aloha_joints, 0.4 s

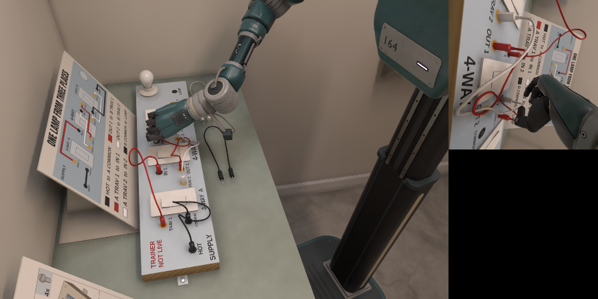R joints 8 59 -50 105 -27 -54 35, 486 -360 93, 37 -72 -59, 89 46 1, 13, tips 17 27 106, 17 67 108, 6 43 74, -10 40 66, -22 39 59. Torso joints 898. Base. Camera 609 394 787, -28 -63 -72, -92 39 1
[0.143, 1.035, -0.879, 1.829, -0.468, -0.949, 0.618, 0.13, 0.017, 0.027, 0.106, 0.017, 0.067, 0.108, 0.006, 0.043, 0.074, -0.010, 0.040, 0.066, -0.022, 0.039, 0.059, 0.898, 0.000, 0.000, 0.000]

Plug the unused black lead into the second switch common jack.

[0.180, 1.114, -0.883, 1.948, -0.301, -0.967, 0.588, 0.13, 0.017, 0.027, 0.106, 0.017, 0.067, 0.108, 0.006, 0.044, 0.073, -0.010, 0.040, 0.066, -0.021, 0.039, 0.059, 0.898, 0.000, 0.000, 0.000]
